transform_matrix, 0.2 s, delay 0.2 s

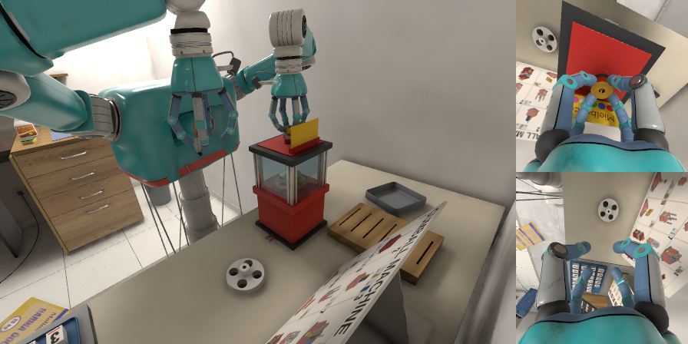R 442 -228 362, -1 0 -100, 70 -71 -1, 46, tips 0 -30 123, 29 0 123, 0 29 123, -29 0 123. L 456 25 315, 0 1 -100, -80 60 0, 26, tips 0 19 122, 19 0 122, 0 -20 122, -20 0 122. Base. Camera 760 -479 484, -57 69 -45, 79 61 -7
right matrix: 0.710 0.704 -0.012 0.442 0.704 -0.710 -0.004 -0.228 -0.011 -0.005 -1.000 0.362; gripper: 0.046; thumb: 0.000 -0.030 0.123; index: 0.029 0.000 0.123; middle: 0.000 0.029 0.123; ring: -0.029 0.000 0.123
left matrix: -0.596 -0.803 0.001 0.456 -0.803 0.596 0.005 0.025 -0.005 0.002 -1.000 0.315; gripper: 0.026; thumb: 0.000 0.019 0.122; index: 0.019 0.000 0.122; middle: 0.000 -0.020 0.122; ring: -0.020 0.000 0.122
base: 0.000 0.000 0.000

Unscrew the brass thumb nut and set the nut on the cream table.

right thumb: 0.000 -0.030 0.124; index: 0.030 0.000 0.124; middle: 0.000 0.030 0.124; ring: -0.030 0.000 0.124
left matrix: -0.007 -1.000 0.002 0.456 -1.000 0.007 0.001 0.025 -0.001 -0.002 -1.000 0.316; gripper: 0.011; thumb: 0.000 0.004 0.114; index: -0.004 0.000 0.109; middle: 0.000 0.003 0.109; ring: 0.003 0.000 0.109
